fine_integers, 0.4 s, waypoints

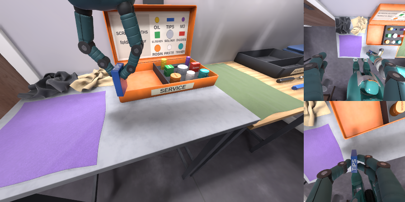R 391 -7 141, 1 1 -100, -25 -97 -1, 9, tips 0 -14 145, 12 13 147, -12 12 147. L 484 147 469, 0 0 -100, 0 -100 0, 126, tips 0 75 145, 12 -74 147, -12 -74 147. Base. Head -15 42. Camera 189 -22 227, 72 -19 -67, -26 -97 0
39104,-732,14088,-31089,4019,-78,938,0,-1398,14542,1152,1293,14655,-1151,1206,14664,48359,14748,46923,31374,-17,-32,12610,0,7514,14544,1151,-7405,14655,-1152,-7405,14655,0,0,0,-2619,7338

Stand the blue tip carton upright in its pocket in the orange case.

47403,-9775,14085,-29280,11345,-161,0,0,-527,14179,1152,665,14412,-1152,503,14377,48343,14749,46940,31378,-19,-30,12610,0,7514,14544,1151,-7405,14655,-1152,-7405,14655,-2,3,0,-2617,7337
